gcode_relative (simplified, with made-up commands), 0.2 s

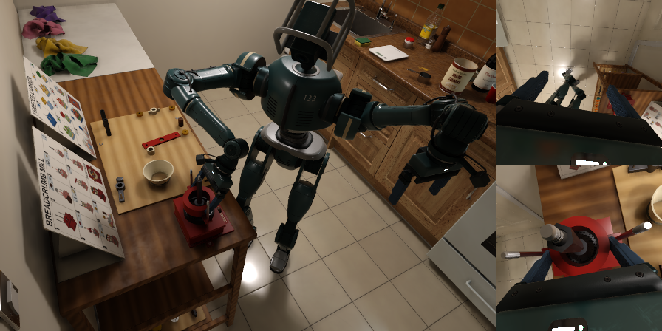R 521 -112 144, 44 -30 -85, -56 -83 1, 104. L 439 432 433, 0 1 -100, 72 -69 0, 110. Base. Camera 1095 266 989, -66 -27 -71, -47 88 10

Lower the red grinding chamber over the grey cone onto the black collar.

T1 G91 G1 X0.2 Y-0.2 Z-13.0 A0.0 B0.0 C0.0 S93.7
